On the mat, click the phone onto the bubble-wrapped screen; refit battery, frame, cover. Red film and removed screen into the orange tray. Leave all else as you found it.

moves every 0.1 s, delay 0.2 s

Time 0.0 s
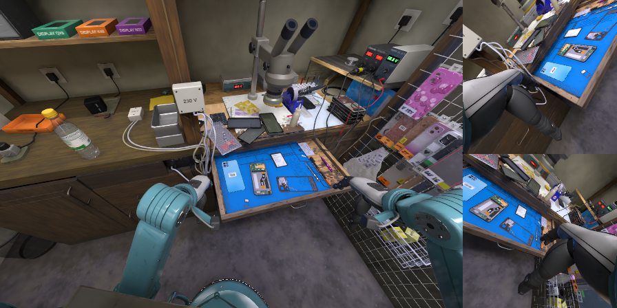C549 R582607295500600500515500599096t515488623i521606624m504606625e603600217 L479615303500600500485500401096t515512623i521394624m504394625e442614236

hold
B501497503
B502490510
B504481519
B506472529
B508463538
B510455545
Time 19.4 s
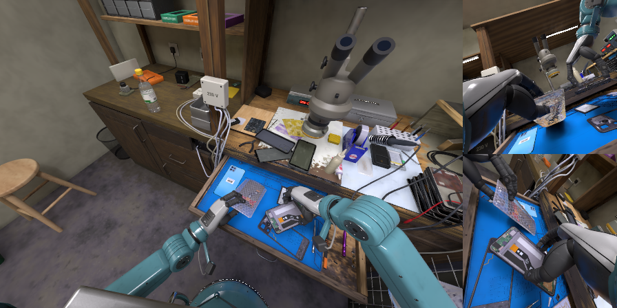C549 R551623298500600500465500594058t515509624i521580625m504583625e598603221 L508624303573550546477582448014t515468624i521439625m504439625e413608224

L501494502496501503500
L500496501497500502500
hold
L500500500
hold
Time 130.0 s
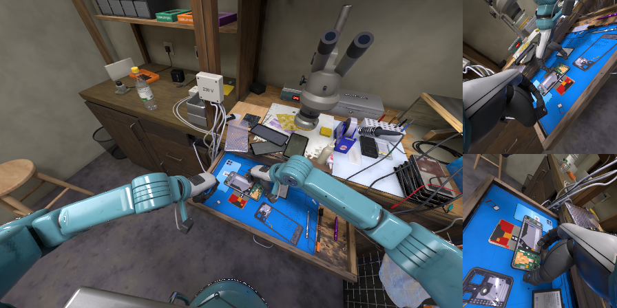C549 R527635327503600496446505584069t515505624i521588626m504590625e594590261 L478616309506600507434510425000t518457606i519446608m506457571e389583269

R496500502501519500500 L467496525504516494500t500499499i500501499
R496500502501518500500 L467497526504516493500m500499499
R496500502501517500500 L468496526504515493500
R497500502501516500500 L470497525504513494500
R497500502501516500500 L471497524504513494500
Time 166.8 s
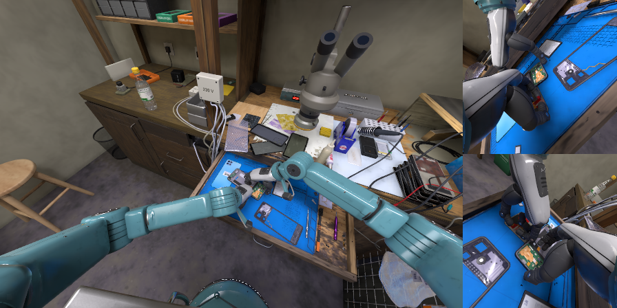C549 R528641328504600498412504548064t515508624i521588625m504585625e595586266 L512647314499600500445499417004t518467606i518439607m506457574e427600278

Ri500497501 L501503502i501505500
Ri500497501 L501502502i501505500
Ri500496501 L501502502500500500500t500499500i500504500
Lt500497500
Ri500496500m500510501 Lt500496500i500499501
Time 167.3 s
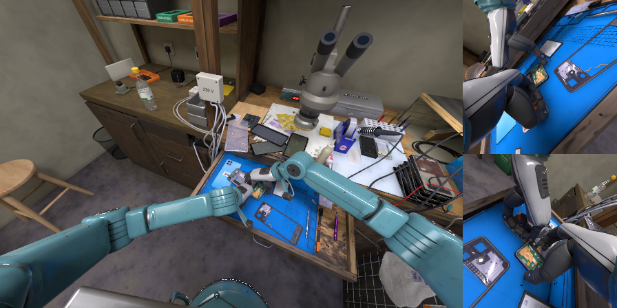C549 R528641328504600499412504548064t515508624i521588626m504585625e595586266 L513647315500600500445500417000t518462606i519447607m506457574e427600279

Lt501494496i501506497m500500499
Ri500496500 Lt502488492i503512492m500500497
Lt503483487i504517487
Lm500500497
Ri500495500 Lt503482487i504518487m500500497
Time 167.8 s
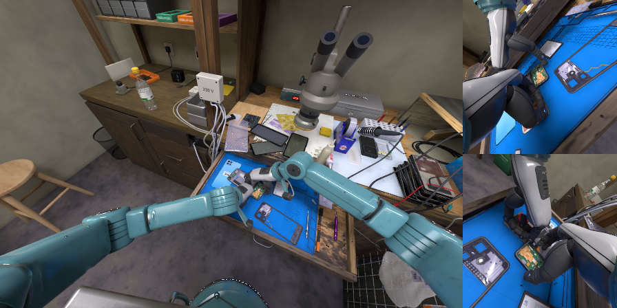C549 R528641328504600499412504548064t515508624i521587625m504587625e595586266 L513647315500600500445500417000t518460606i519449607m507457572e427600279

Lm500500497
Lm500500497
hold
Rm499508502 Lm500500497
L499500500
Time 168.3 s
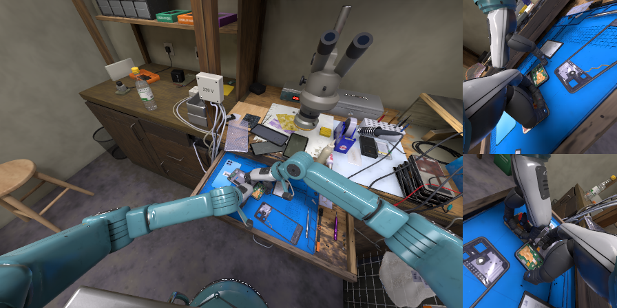C549 R528641328504600499412504548064t515508624i521586625m504587625e595586266 L513647315500600500445500417000t518460606i519449607m507456567e427600279

L498497500m500500497
Rm500507502 L496494501
L495492503
L494492504i504518485m500499499e494495506
Rm499506502e499498503 L494493505
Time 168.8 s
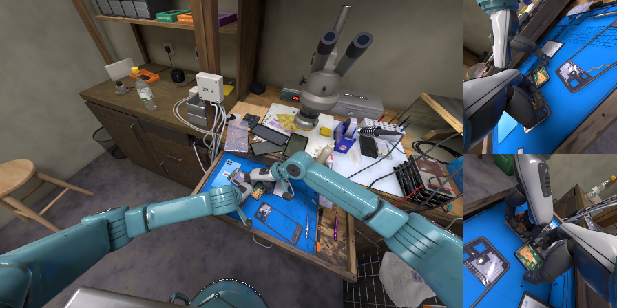C549 R528641328504600499412504548063t515508624i521584625m504588625e595586265 L512645315500600500445500417000t518459606i519449608m507456564e426600279

L493493505
Ri501499500 L492493506
L493493506t503483488i505519483
Ri500501500m499504502 L493494506
Ri500502500 L491496507
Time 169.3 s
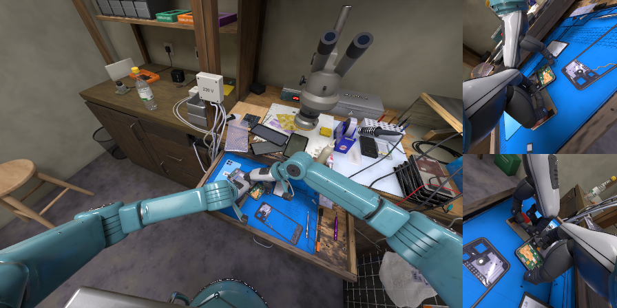C549 R528641328504600499412504548063t515508624i522583625m504589625e595585266 L509641317500600500444500417000t518459605i519448609m507456563e424598281

Ri499503500 L492496506
Rm499503501 L496497504t503484490
Ri500501500 L498499503
hold
hold
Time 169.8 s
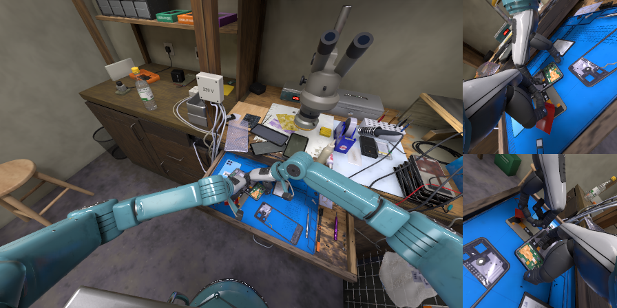C549 R528641327504600499412504547064t515508624i521586625m504588625e596585266 L506640319500600500445500417000t517459605i519448609m507456563e421596282

Rm499502502
R500501501500500500500
Rm499501502 Li505520482
hold
hold
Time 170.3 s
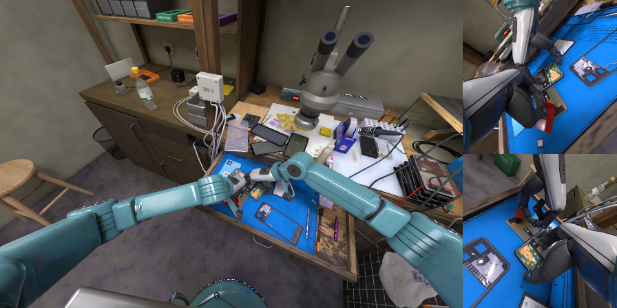C549 R527641327502600499412502547064t515508624i521586625m504588627e596585265 L506640319500600500445500417000t517459605i519448609m507456563e421596281

R501502500 L500500500
R500500500500500500500m500500499
hold
Rm500499499
hold
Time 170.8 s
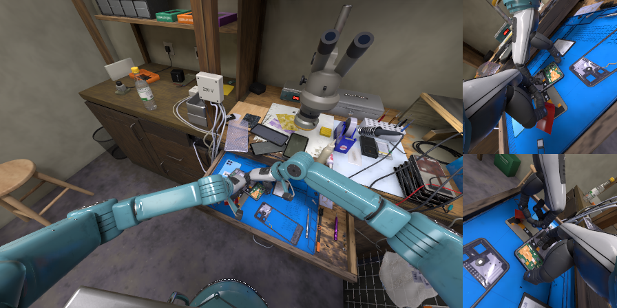C549 R527641327503600499412503547064t515508624i521586625m504588626e596585265 L506639319500600500445500417000t518459605i519448609m507456563e421596281

Rt500498500i500502500m500501500 L500500500t503485491i505520481
Rt500497500i500503500 L496496503
L491491506
L487487508
L485485510
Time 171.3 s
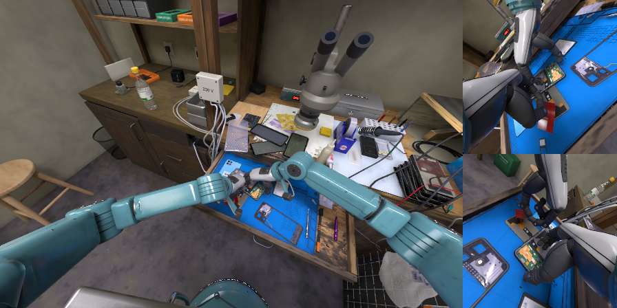C549 R527641327503600499412503547068t515505624i521589625m504588626e596585265 L504637320500600500445500417000t518459605i519449609m507456563e419595282

L482480512
L480477513
R502497499498500497500 L476473513
R504493498497501496500 L472472512
R502490499499506498500 L463473507t502485492i505520480
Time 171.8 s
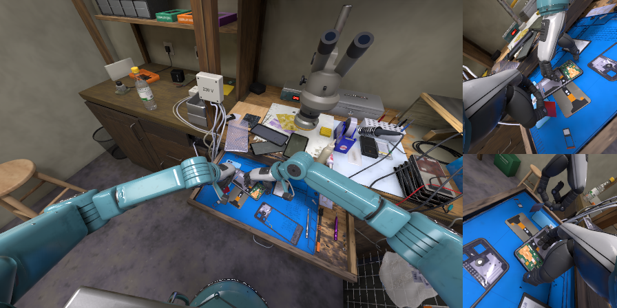C549 R528640327504600498412505547069t515505624i521589625m504588626e596584266 L494626326500600500445500417000t518459605i519449609m507456563e411589285

R500489500500511500500 L454475501e458475491
R498490501500515500500 L450477497e454471485
R497493503501518500500 L449478497
R495496504501519500500 L449480500499499500500
R494498505501519500500 L449481504499498500500
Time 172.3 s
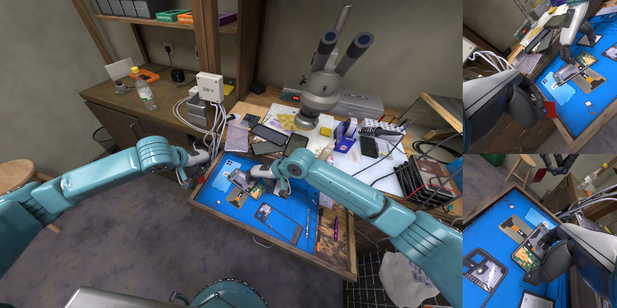C549 R528635327505600496424506565069t515505624i521589625m504588626e597585265 L470612328500600500445500417000t518459605i519449609m507455563e390575279

R495499505501519500500 L450484513500496500500
R495499504501518500500 L451488521500493500500
R496500503501518500500 L451490525499491500500
R496500503501519500500 L453491525500492500500t503486493i506520479
R496500503501519500500 L469494516500495501500
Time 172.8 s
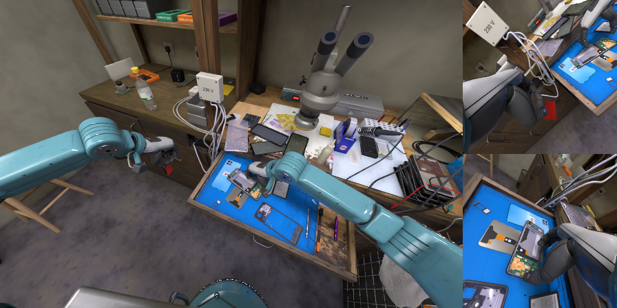C549 R525634330504600496451505587069t515505624i521589625m504588626e591589264 L443604336500600500453500412000t517459605i519449609m507455563e375559268

R496500504502519500500 L488498506500498501500
R496501504502519500500
R496500503501518500500
R496500503501518500500
R496500503501519500500
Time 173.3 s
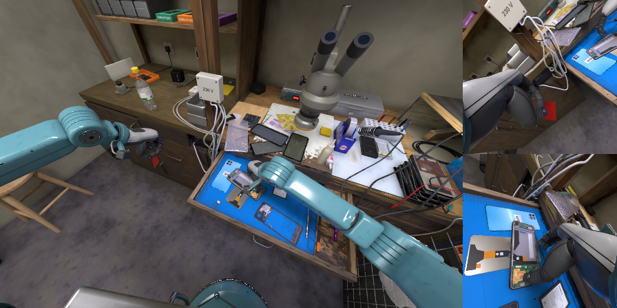C549 R523634332502600497485503599069t515505624i521589625m504588626e583594264 L435603340500600500457500410000t517459605i519449609m507455563e373557267

R496500503501519500500e482504504
R496500503501518500500
R496500504501518500500
R496500503501519500500 Lt503486494i506520478
R496500503501519499500
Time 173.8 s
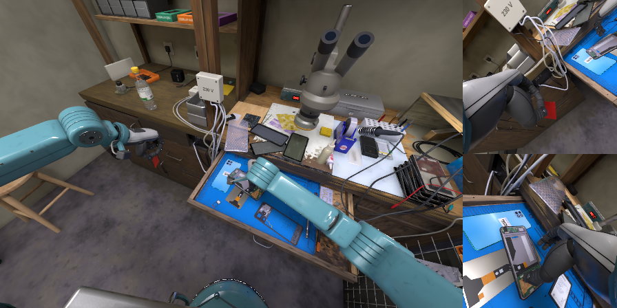C549 R521634334501600498520501598069t515505624i521589625m504588626e573596265 L435603340500600500457500410000t517459605i519449609m507455563e373557267

R496500503501518499500
R496500504501518500500
R495500503501519500500
R495500503501519500500e479494507
R496499503501518500500e485490511
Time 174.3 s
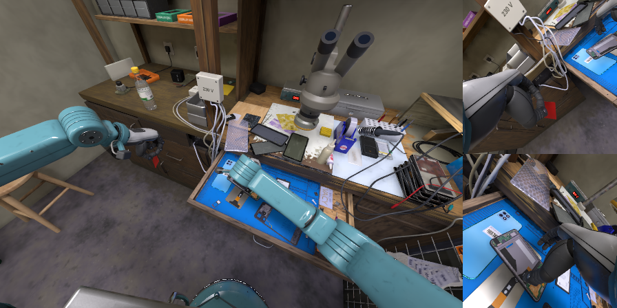C549 R519634335501600500553500585069t515505624i521589625m504588626e561597267 L435603340499600500457500410000t517459605i519449609m507455563e373557267

R498500502501511500500e492492509
R499500501
hold
R500500500500500500500 Lt503486495i506521477
R500500500
hold
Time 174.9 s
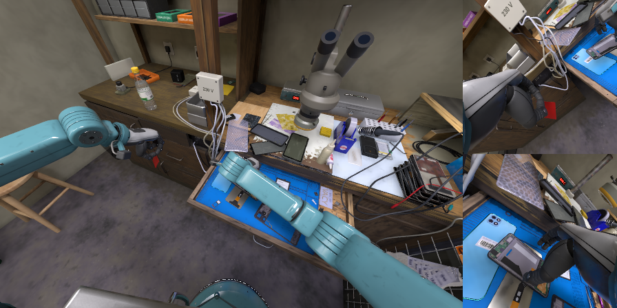C549 R518634336501600501566499575069t515505624i521589625m504588626e557594270 L435603340500600500457500410000t517459605i519449609m507455563e373557267

hold
R500499501 L500499500
hold
hold
hold
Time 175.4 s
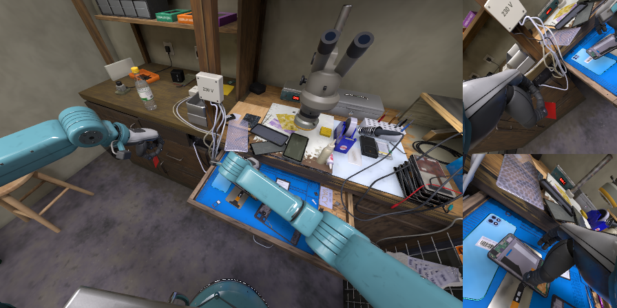C549 R518634336501600501566499575069t515505624i521589625m504588626e557594270 L435603340500600500457500410000t517459606i519449609m507455563e373556267

R500510498e502500500
R500519496e504499501
R500518497e504499502
R500512499e502499502
Re501499501
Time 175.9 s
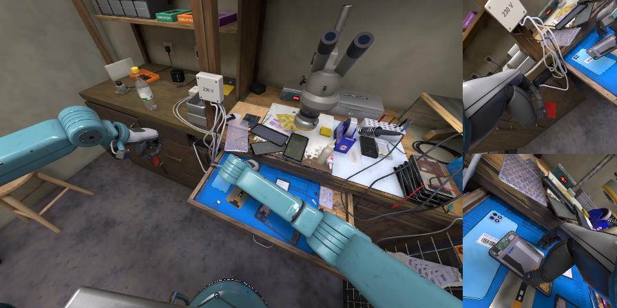C549 R518639336501600501566499575069t515505624i521589625m504588626e558593270 L435603340500600500457500410000t517460606i519449609m507455563e373557267

hold
hold
hold
hold
Rt500504500i500497500m501497499
Rt500506500i500495500m501495499
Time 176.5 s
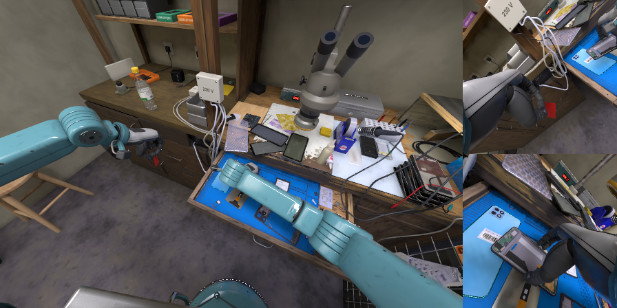C549 R517641336500600501566499575069t515505624i521589625m504588626e558593271 L435603340500600500457500410000t517460606i519449609m507455563e373557267

Rt500506500m500495500
Rt500506500i500495500m500495500 Lt503486494i506520476
Rt500506500i500495500m500495500
Rt500505500i500495500m500495500
Rt500500501i500495500m499500500
Ri500495500
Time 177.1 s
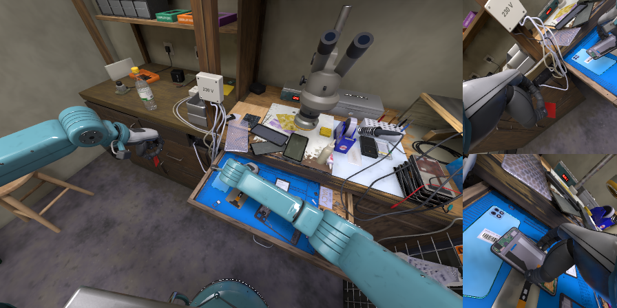C549 R518641336501600501566499575058t515510624i521582625m504584625e558593271 L435603340500600500457500410000t517460606i519449609m507455563e373557267

Rt500507500i500496500m500498500
Rt501514498i500493499m501496499
Rt501520497i499489498m501494499
R500502500t501519498
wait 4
R500490500
R500479500500497500500
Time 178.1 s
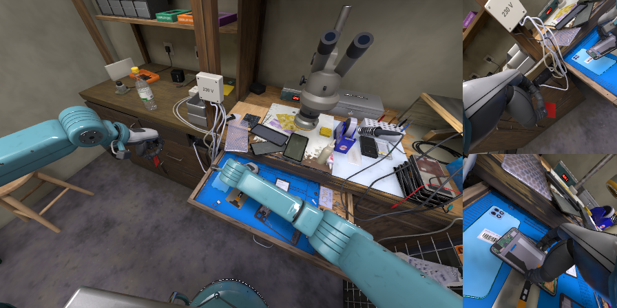C549 R518641336501600501567499575057t515509624i521580625m504583625e558593271 L435603340500600500457500410000t517460606i519449609m507455563e373557267

R500481500500490500500
R500492500500484500500
R499498500500482500500
R499498500500482500500
R499498499500481500500e520497501
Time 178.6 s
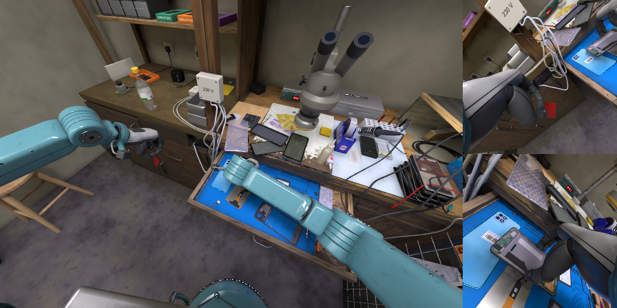C549 R517634335501600501550499586057t514510624i521580625m504584625e565592271 L435603340500600500457500410000t517460606i519449609m507455563e373557267

R500498499500481500500
R500498500499481500500
R499498500499481500500
R498499499500482500500
R499499499500482501500
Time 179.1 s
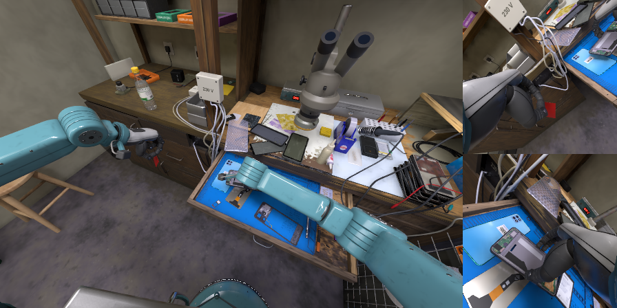C549 R517633335501600501517499599057t514510624i521580625m504584625e575591271 L435602340500600500457500410000t517460606i519449609m507455563e373556267

R499499499500481501500
R499499499500481500500
R499499499500481500500e515491502
R499499500500482500500
R500500500500482501500
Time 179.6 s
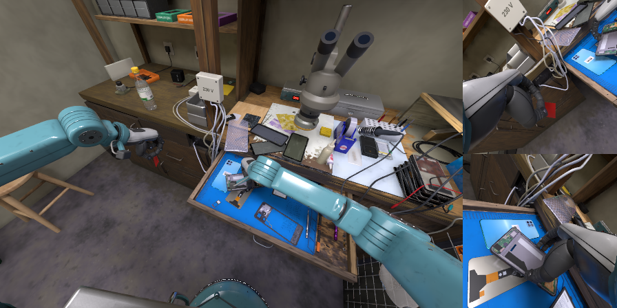C549 R516633335500600501482499598057t514510624i521580625m504584625e583588271 L435603340500600500457500410000t517460606i519449609m507455563e373556267

R499500500499481501500
R500500499499481500500
R499499499500482500500
R499499500500482500500
R499499500500481500500
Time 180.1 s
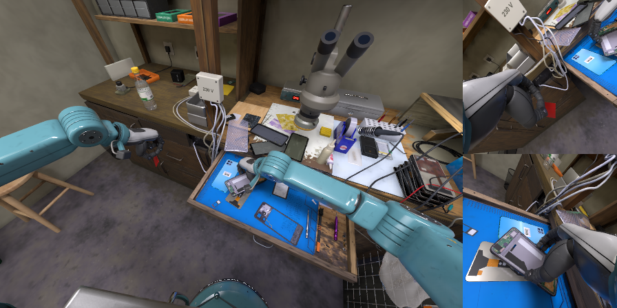C549 R516633334500600501449499586057t514510624i521580625m504584625e589583272 L435603340500600500457500410000t517460606i519449609m507455563e373557267

R500499500500481501500
R500500499500482501500
R499499499500482500500
R499499500500482500500
R499499500500489500500e500492506
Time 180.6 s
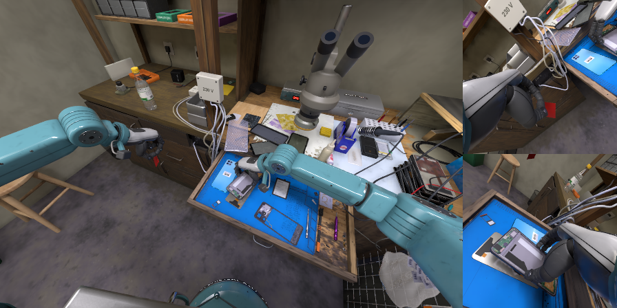C549 R515633334499600501423499564057t514510624i521580625m504584625e591578274 L435603340500600500457500410000t517460606i519449609m507455563e373557267

R500500500500496500500
R500500500
hold
hold
hold
hold
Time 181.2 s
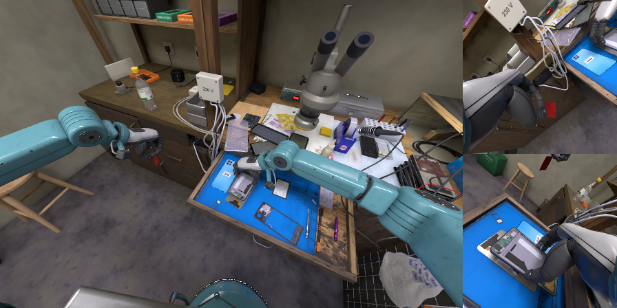C549 R515632334499600501417499556057t514510624i521580625m504584625e591576276 L435602340500600500457500410000t517460606i519449609m507455563e373556267

R500500499
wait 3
R496508494499502500500t502518498i500490499m500494499
R493515488499503500500t501511500i500495500m500496500
R493517488500502500500t501504500i499500500m500498500
R495513492501502500500t501501500i500502500m500499500
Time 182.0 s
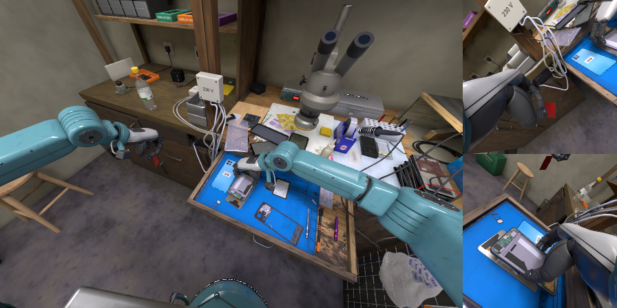C549 R514635332499600500418500557057t514510624i521581625m504584625e590578274 L435602340500600500457500410000t517460606i519449609m507455563e373556267

R497509495
R499506498t500501500m500498500
R501505500t500502500
R501504500
R501504500m500497500
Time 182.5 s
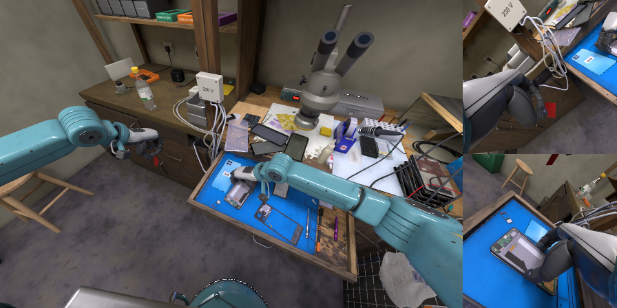C549 R512640329499600501419499559058t515510625i521582625m504584626e590581273 L435602340500600500457500410000t517460606i519449609m507455563e373556267

R500505500
Rt500503500
hold
Ri500498500
Rt500508500i500495500 L500500500
Rt500510500i500494500m500497500
Rt500509500
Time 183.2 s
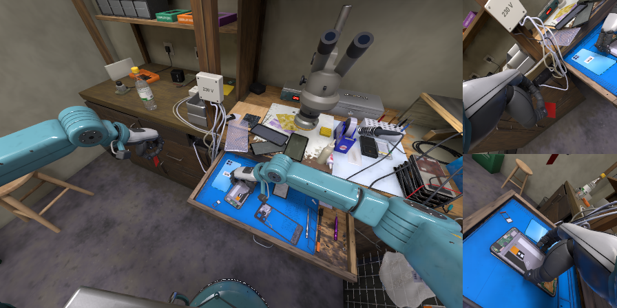C549 R512640329499600501419498559058t515509624i521582625m504583625e589582273 L435602340500600500457500410000t517460606i519449609m507455563e373557267

R501506499t500508500i500497500
Rt500507500i500498500m500498500
Rt500506500
Ri500499500
hold
Rt500505500
R502507499
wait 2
R502505499
R502503500499499499500
R502501500499498500500
R502500500
Rt500505500
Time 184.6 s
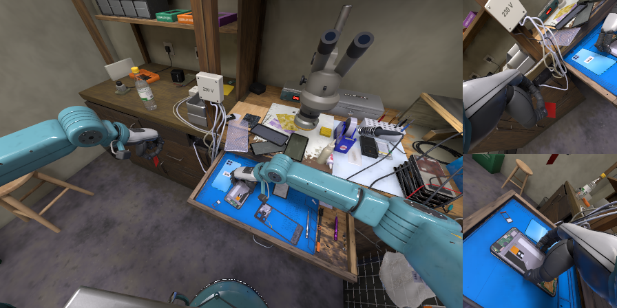C549 R512640329499600501419499558058t516509625i521580626m504583625e589581273 L435602340500600500457500410000t517460606i519449609m507455563e373556267

R501500500t500506500
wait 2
Rt500505500
hold
Rt500504500i500499500m500498500
Rt500501500i500502500m500501500
Rt500497500i500506500m500503500
Rt500496500i500507500m500504500
hold
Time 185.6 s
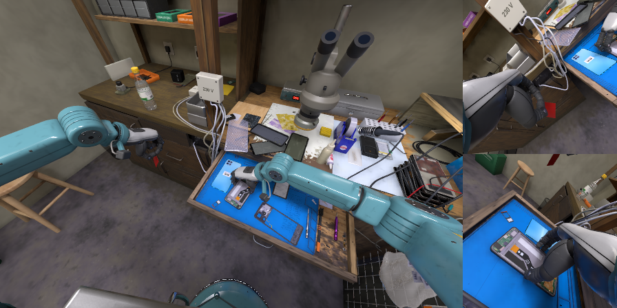C549 R513640329499600500418499557058t516510625i521582626m504584626e590581273 L435602340500600500457500410000t517460606i519449609m507455563e373556267

hold
Rt499498500
hold
Rt499498499
R505492500500499500500t500503500i500496500m500495500
R515478500500498500500t500504500
R530476502501497500500t500505500m500495500
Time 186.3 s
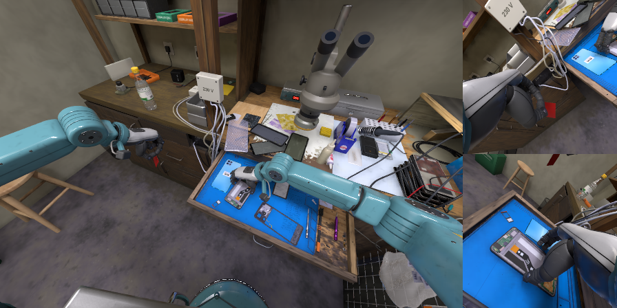C549 R513640329499600500418499557067t515505624i521588626m504587626e591580273 L435602340500600500457500410000t517460606i519449609m507455563e373556267

R544488502501495499500t500504500i500496500
R552498502501493499500t500504500
R554502502501493499500t500504500m500497499
R555502502501493499500t500501500m500499500e526488484
R555502502502493499500t500504500i500497500m500498500e523489484
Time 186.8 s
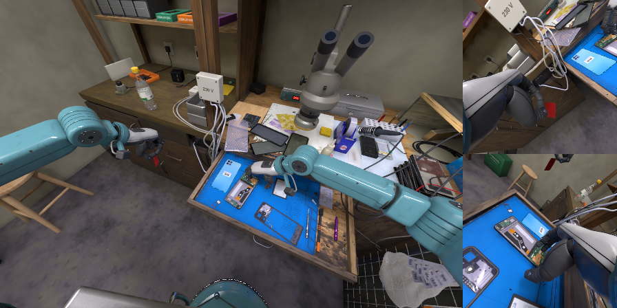C549 R533633330500600502413499550055t515512625i521582626m504581626e605574266 L435602340500600500457500410000t517460606i519449609m507455563e373556267

R542502502502495499500t500499500i500499500m500501500e515493488
R520501501t500499500
hold
R500500500
hold
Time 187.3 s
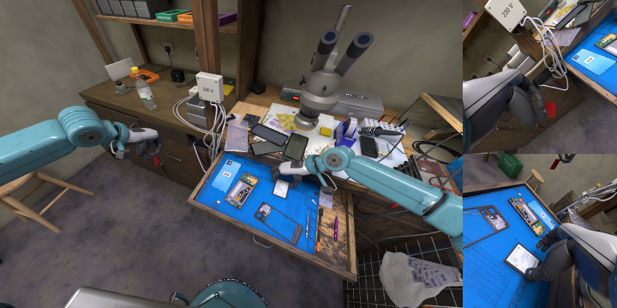C549 R553634331501600505409499542052t515513625i521580626m504581625e612571261 L435602340500600500457500410000t517460606i519449609m507455563e373556267

R499506499500500499500 L500500500
R498516499500500498500
R497520499
R499515499500500499500
R500508500500500499500
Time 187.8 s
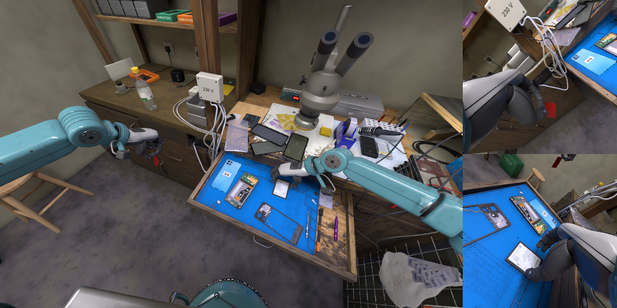C549 R553638330502600505409500542053t515513625i521580626m504581625e611573262 L435603340500600500457500410000t517460606i519449609m507455563e373556267

R500504500
hold
Lt504486494
Rt500501500
Rt500505500i500495500m500495500
hold
Ri500500499m500495500
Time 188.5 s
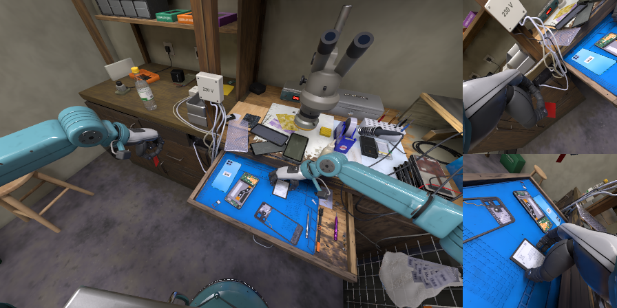C549 R553641330504600505410501543053t515513624i521580626m504581625e610574262 L435603340500600500457500410000t517460606i519449609m507455563e373556267

Rt500505500i500501500m500501500
hold
Rt500505500
Rt500505500
hold
Rt500506500
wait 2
Rt501506500
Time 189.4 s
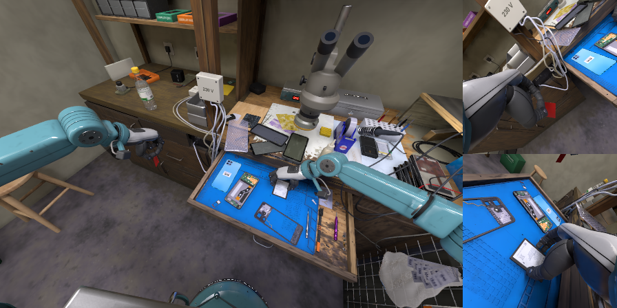C549 R553641330504600505410501543047t515518625i521580626m504580626e610573262 L435603340500600500457500410000t517460606i519449609m507455563e373556267

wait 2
Rt501505499i500497500m500498500
Rt501508498i500495499m500497499
Ri500494499m500496499
Ri499496499
Rt501510499i499496500
Rt501511499i500495500
Rt501512498
hold
Rt501514498i500494499m500496500
hold
R499502500t501516497i499494499m500496499
R499495500
R498484500t501518496i499493499m500495499
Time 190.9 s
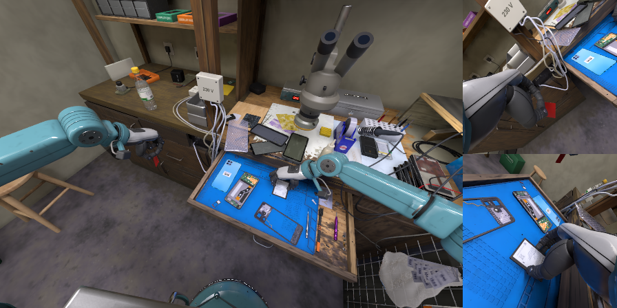C549 R553641330503600505410501543043t515518625i521575625m504578625e610574262 L435603340500600500457500410000t517460606i519449609m507455563e373556267

R488478501499502500500
R472484501499504501500t502518496i500491498
R460492501499505501500
R455496501499505501500
R454497501499506502500e478505517
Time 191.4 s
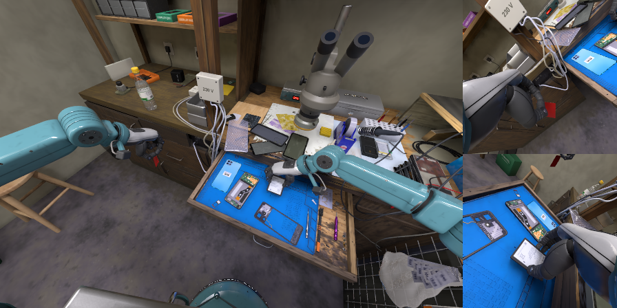C549 R542634330503600503412501547043t515520624i521576625m504579625e608572265 L435603340499600500457500410000t517460606i519449609m507455563e373556267

R454498501499506502500e476505517
R454499501499506501500
R454499500498506501500
R465499500499504502500
R483499500500502501500
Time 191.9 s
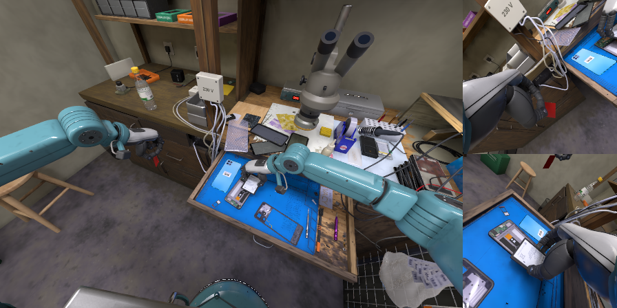C549 R518633331501600500417501556043t515520624i521576625m504579625e594576274 L435602340499600500457500410000t517460606i519449609m507455563e373556267

hold
hold
hold
hold
R498508494
R495515488501500501500
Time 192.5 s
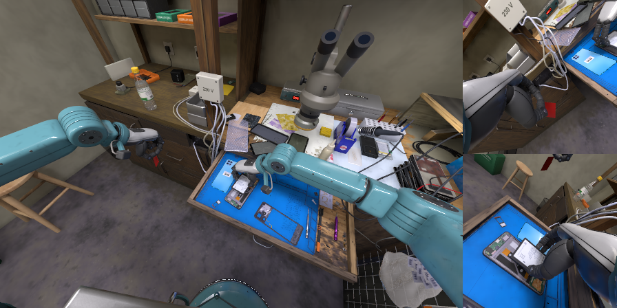C549 R513633331500600500418500558043t515520624i521576625m504579625e591577275 L435602340500600500457500410000t517460606i519449609m507455563e373556267

R495516488
R497513492
R499509496
R500506498
R500503500
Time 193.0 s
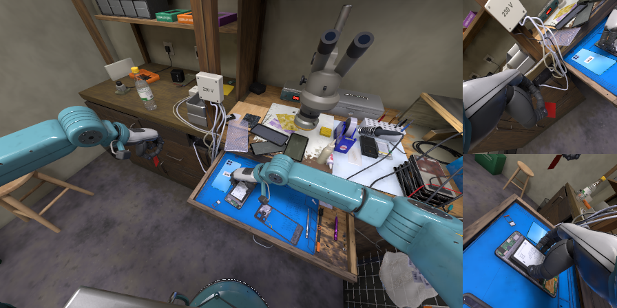C549 R511640326499600501418499558043t515520624i521576625m504579625e591581272 L435603340500600500457500410000t517460606i519449609m507455563e373556267

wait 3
Rt501513497i500493499m500495499
Rt501503499i500498500m500497500
Rt500497500i500501500m500498500
Rt500496500m500499500
Rt500495500i500502500m500499500
